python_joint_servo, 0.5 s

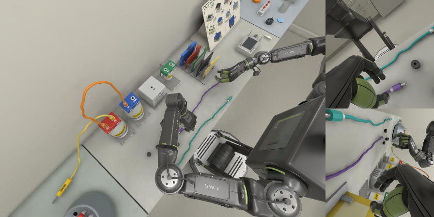R joints 67 84 -91 125 -57 14 57, 431 -222 919, 82 19 -54, -24 97 -2, 27, tips 15 25 124, 24 68 125, 6 68 125, -10 40 66, -22 39 59. L joints 86 35 -94 93 -67 97 63, 400 150 896, 12 0 -99, 99 8 12, 27, tips 15 -26 124, 24 -68 126, 6 -68 126, -10 -40 66, -21 -39 59. Torso joints 400. Base. Camera 356 352 1670, 24 -25 -94, -76 -65 -2
right.servo_j([1.171, 1.467, -1.590, 2.182, -1.002, 0.239, 0.991])
right.gripper.move(0.027)
right.move_thumb(0.015, 0.025, 0.124)
right.move_index(0.024, 0.068, 0.125)
right.move_middle(0.006, 0.068, 0.125)
right.move_ring(-0.010, 0.040, 0.066)
right.move_little(-0.022, 0.039, 0.059)
left.servo_j([1.493, 0.608, -1.637, 1.624, -1.165, 1.690, 1.104])
left.gripper.move(0.027)
left.move_thumb(0.015, -0.026, 0.124)
left.move_index(0.024, -0.068, 0.126)
left.move_middle(0.006, -0.068, 0.126)
left.move_ring(-0.010, -0.040, 0.066)
left.move_little(-0.021, -0.039, 0.059)
torso.move(0.400)
base.move(0.000, 0.000, 0.000)

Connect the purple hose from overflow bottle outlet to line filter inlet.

right.servo_j([1.441, 1.451, -1.723, 2.202, -1.659, 0.523, 1.745])
right.move_ring(-0.010, 0.041, 0.065)
right.move_little(-0.021, 0.039, 0.059)
left.servo_j([1.464, 0.538, -1.688, 1.548, -1.200, 1.731, 1.083])
left.move_thumb(0.015, -0.025, 0.125)
left.move_index(0.024, -0.068, 0.125)
torso.move(0.401)
